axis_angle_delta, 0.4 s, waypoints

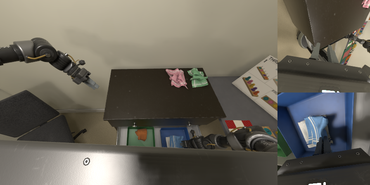R 255 -356 69, 7 26 -96, 9 -96 -25, 3. L 485 280 533, -16 -59 -79, -21 -76 61, 26. Base. Camera 120 3 1051, 54 2 -84, 4 -100 0

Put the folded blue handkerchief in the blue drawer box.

right position: 0.2 -1.4 -1.5; rotation: 0.61 0.74 0.30 2.3; gripper: 0.5
left position: 0.0 0.0 0.0
base: 0.0 0.0 0.0
